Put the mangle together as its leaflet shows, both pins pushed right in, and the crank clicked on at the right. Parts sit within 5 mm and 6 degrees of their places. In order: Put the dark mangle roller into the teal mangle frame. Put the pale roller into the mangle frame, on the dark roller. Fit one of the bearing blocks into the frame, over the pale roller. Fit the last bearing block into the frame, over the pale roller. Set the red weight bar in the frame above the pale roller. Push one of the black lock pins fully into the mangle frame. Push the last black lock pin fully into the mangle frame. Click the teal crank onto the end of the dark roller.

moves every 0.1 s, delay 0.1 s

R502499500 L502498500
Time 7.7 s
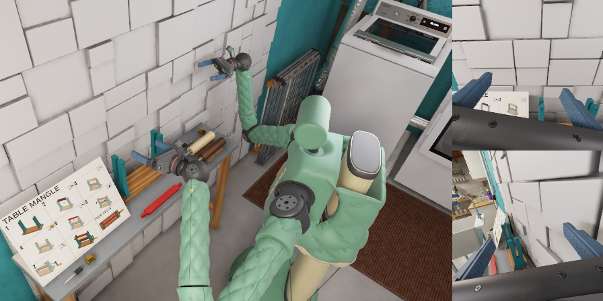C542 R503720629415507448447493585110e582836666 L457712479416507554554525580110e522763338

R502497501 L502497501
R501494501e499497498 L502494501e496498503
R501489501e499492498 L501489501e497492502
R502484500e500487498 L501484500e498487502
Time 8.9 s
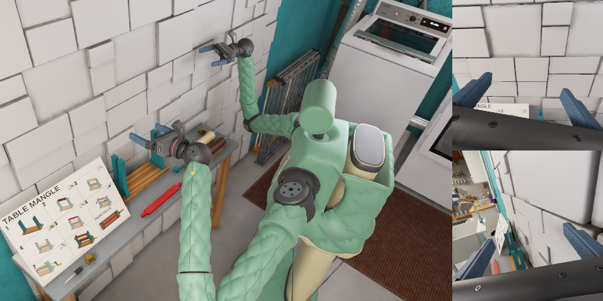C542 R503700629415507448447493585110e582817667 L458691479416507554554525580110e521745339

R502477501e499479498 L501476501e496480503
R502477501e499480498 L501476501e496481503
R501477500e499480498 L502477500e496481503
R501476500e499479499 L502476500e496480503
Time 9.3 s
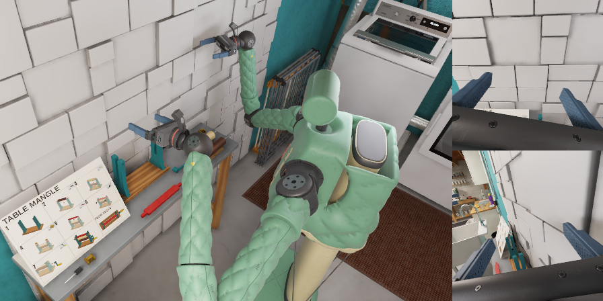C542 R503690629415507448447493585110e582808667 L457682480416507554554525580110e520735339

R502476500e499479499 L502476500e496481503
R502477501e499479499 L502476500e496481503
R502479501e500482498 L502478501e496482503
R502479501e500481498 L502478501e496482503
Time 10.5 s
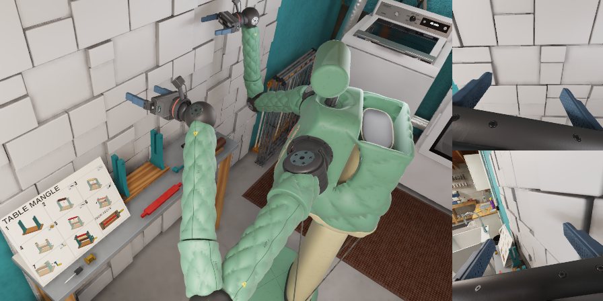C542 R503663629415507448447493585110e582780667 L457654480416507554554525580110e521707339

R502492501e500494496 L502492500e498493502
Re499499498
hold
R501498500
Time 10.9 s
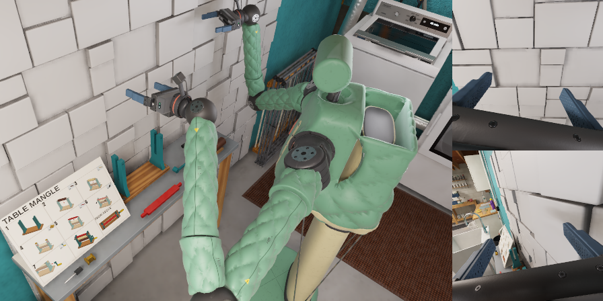C542 R503660629415507448447493585110e583777666 L458652479416507554554525580110e522702338

hold
hold
B500501500
B499505500
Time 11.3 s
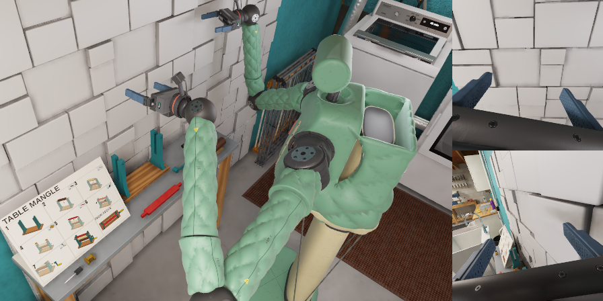C542 R503660629415507448447493585110e583776666 L457652479416507554554525580110e522703338

B497512500
B496519500
B494525500
B493531500
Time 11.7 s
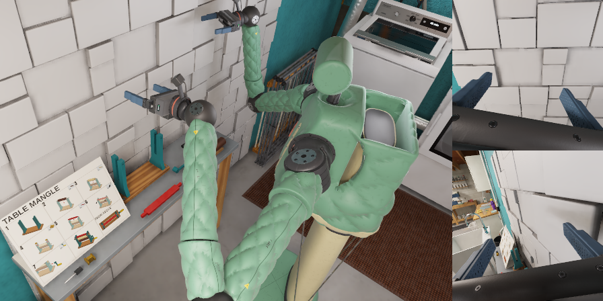C542 R503661624415507448447494585110e582776661 L457652475416507554554525580110e522702333

B491538499
B490543499
B489547500
B489550500
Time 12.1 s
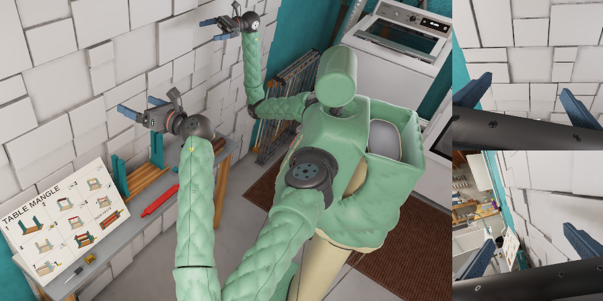C542 R502660607415507448447493585110e581776646 L456652457416507554554525580110e520702318

B488555499
B487559499
B486560500
B486562500
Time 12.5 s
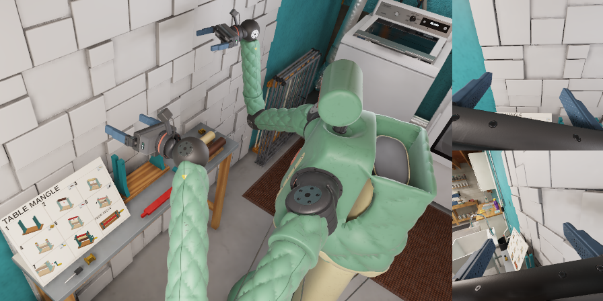C542 R499660583415507448448493585110e579776623 L453652434416507555554525580110e517703295

B486562500
B486563500
B486561499
B486558499
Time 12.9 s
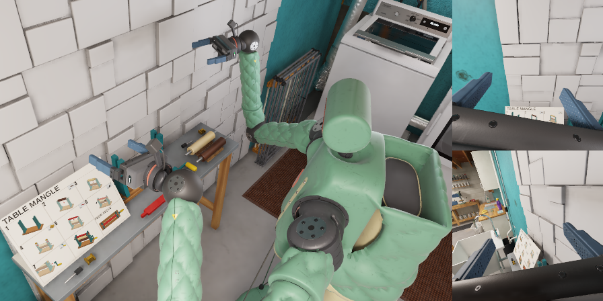C542 R497660556415507448448493585110e577776596 L451652406417507555555525580110e515703268

B487556500
B488555500
B489550499
B489546500
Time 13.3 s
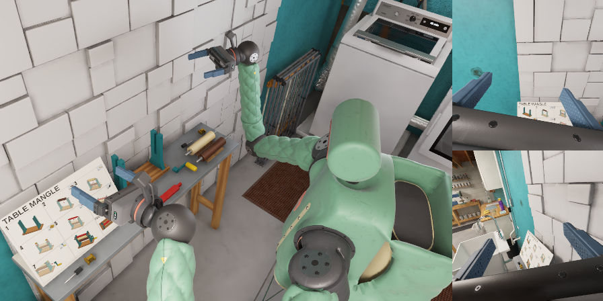C542 R495660532415507448448493585110e575777571 L449652383417507555555525580110e512703244

B491541500
B492535500
B493528500
B495523500
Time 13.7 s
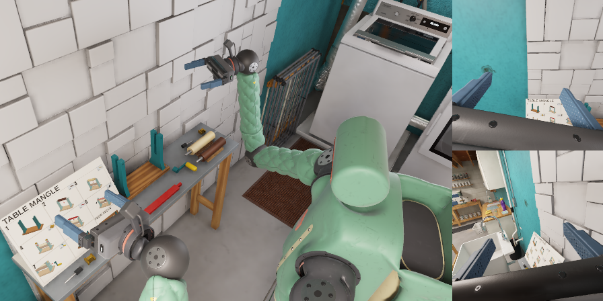C542 R494660515415507448448493585110e574777553 L447652366417507555555525580110e510703227

B497516499
B498510500
hold
hold
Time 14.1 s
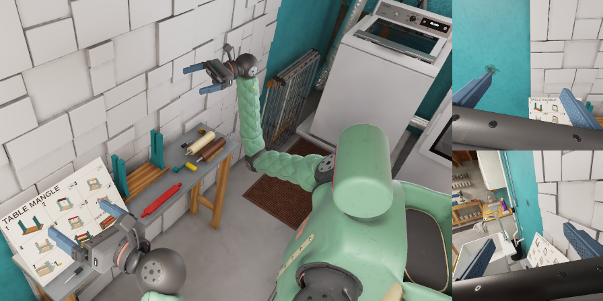C542 R493660509415507448448493585110e573777546 L446652360417507555555525580110e509703220

hold
hold
hold
hold
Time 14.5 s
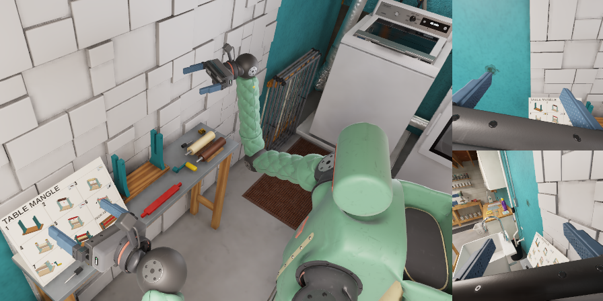C542 R493660510415507448448493585110e573776546 L447652360417507555555525580110e510703219

hold
hold
hold
R504510508501499498460
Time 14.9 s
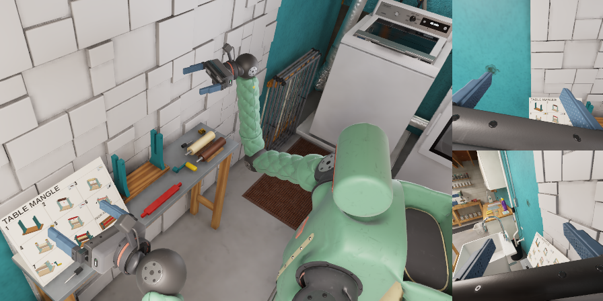C542 R493660509415507448448493585110e573776546 L447652360417507555555525580110e510703218

R506522515502498496460
R508535523504498495460
R510543528505497493478e532519496
R511550532506496492500e534519495
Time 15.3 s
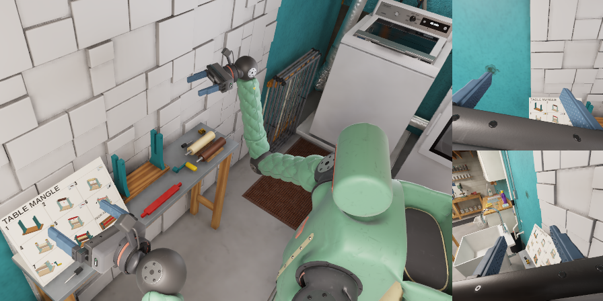C542 R495671516417515447445493583070e580780546 L447652360417507555555525580110e510703219

R511551532506496492500e535517496
R510551532506497491500e535514498
R510552533506497491500e534511498
R511551533506496491500e533508499
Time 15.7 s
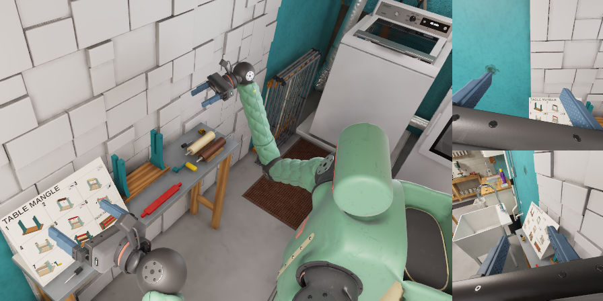C542 R499693530422529444440493580063e596788544 L447652360417507555555525580110e510703219

R511552533506496491500e532507499
R511551533507497491500e529504499
R511551532507497492500e528503500
R511550532506496492500e527501501
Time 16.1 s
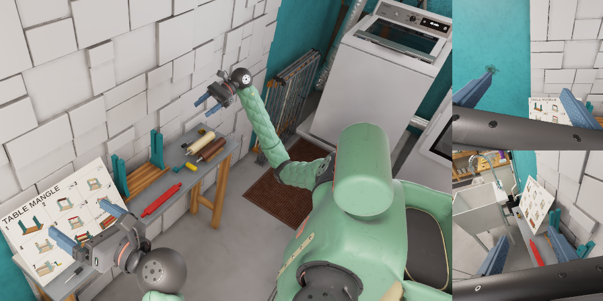C542 R503716544430543443435494576063e610791543 L447652360417507555555525580110e510703219

R511551532506496492500e525499503
R511550532507497492500e522497503
R511550532507497492500e525493506
R511550533507497491500e537480516
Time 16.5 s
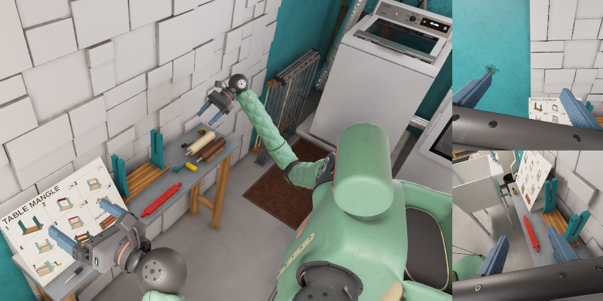C542 R507738558439556444430495571063e621792543 L447652360417507555555525580110e510703219

R511551533507497491500e535478517
R512550533508497492500e522485511
R511551533507496492500e513491507
R510550533507496492500e515484512
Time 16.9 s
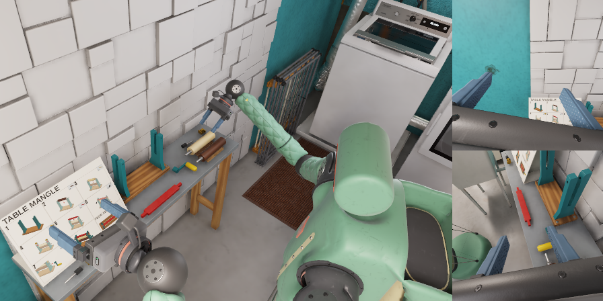C542 R511760572449568448426496567063e635785548 L447651361417507555555525580110e510703219

R510551533508496492500e521473518
R511549533508497493500e516476516
R512549533508497493500e506484511
R511545529507497493500e498491507
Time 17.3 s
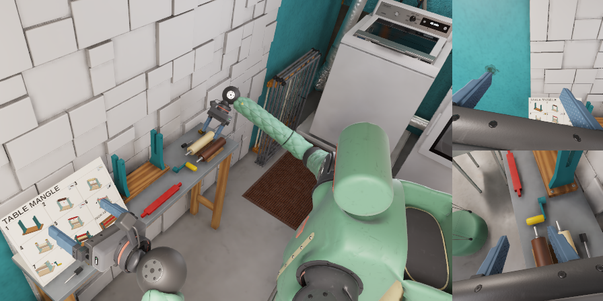C542 R515783587460578452422498562063e643777554 L447652361417507555555525580110e510703219

R509539526506497494500e495493506
R508533522505498495500e494495505
R506524516505499496500e494496504
R504514510504499497500
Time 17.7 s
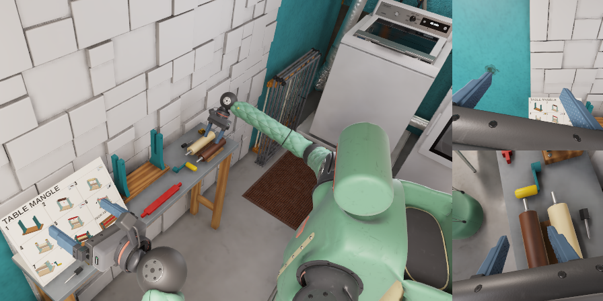C542 R519799598468585457419500559063e643774556 L447652361417507555555525580110e510703219

R503509506
hold
hold
hold
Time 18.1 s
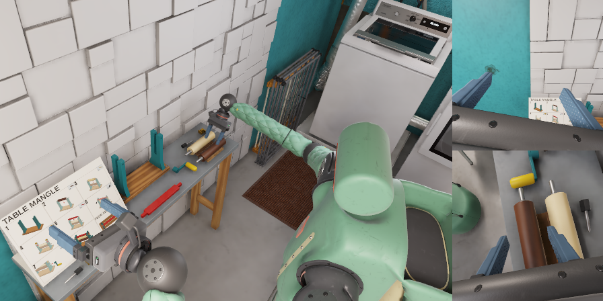C542 R520803600471586459419500559063e642773557 L447652361417507555555525580110e510702219

hold
hold
R500497498
R501496497
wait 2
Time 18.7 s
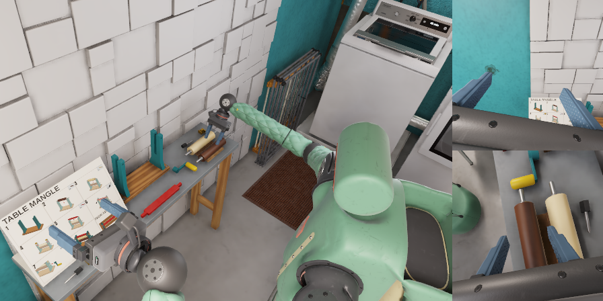C542 R519803600471587459419500559063e642773557 L447652361417507555555525580110e510703219

hold
R498510496
R496521493
R496528492
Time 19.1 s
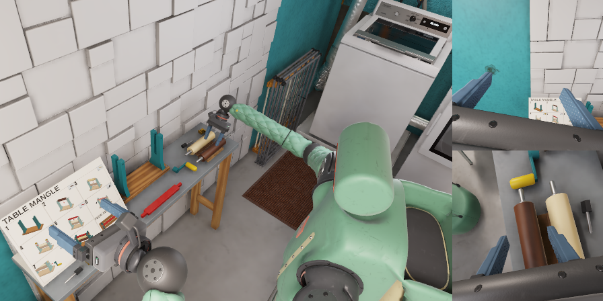C542 R519806599471586459419500559063e642773557 L447652361417507555555525580110e510703219

R497527493e492513493
R497525494e491513493
R498521494e492510494
R499514496e493506496
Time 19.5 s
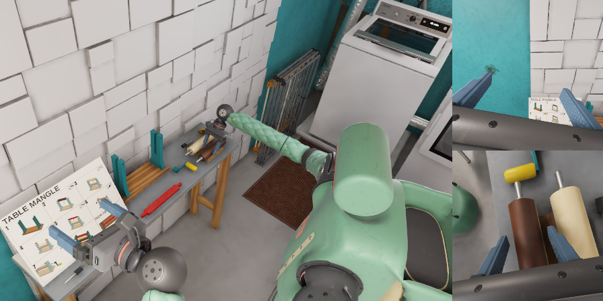C542 R517818596471586459419500558063e641778553 L447652361417507555555525580110e510703219

R499509497
hold
hold
R501498499
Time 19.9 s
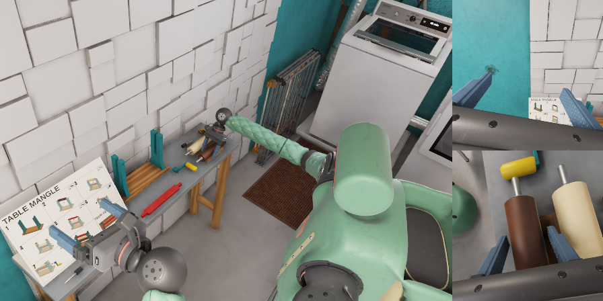C542 R516822596471586459419500559063e640780552 L447652361417507555555525580110e510703219

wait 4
R501498500
hold
hold
hold
R501499499500500500460
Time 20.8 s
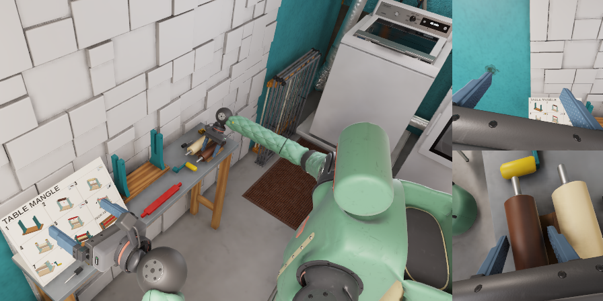C542 R517822596471586459419500559063e640780552 L447652361417507555555525580110e510703219

R501499499500500500460
R501498499500500500460
R501498499500500500490
R501491499500500500490
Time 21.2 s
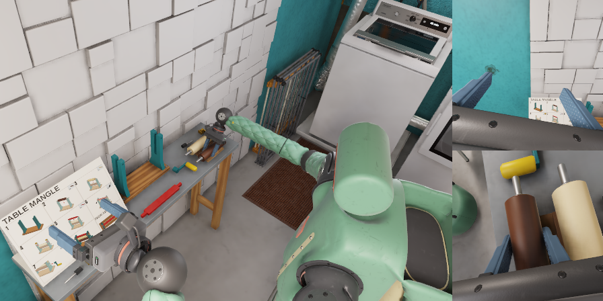C542 R517822596471586459419500559047e640780552 L447652361417507555555525580110e510703219

R500479499500500500490
R497464496e496492507
R493454492501500501500e494491508
R486449485502499501500e490492508
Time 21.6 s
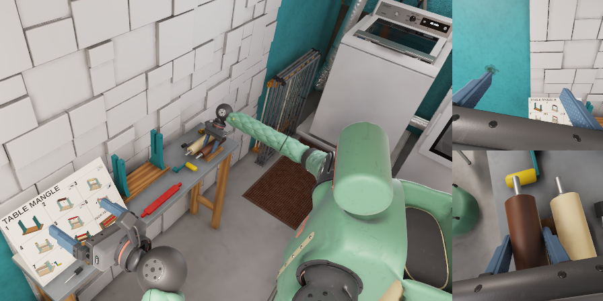C542 R516813595470586459419500559048e641778553 L447652361417507555555525580110e510703219

R477451476502499502500e483495507
R470455470502500503500e479499505
R468456468503500503500e475499504
R467455468503500503500e472499504
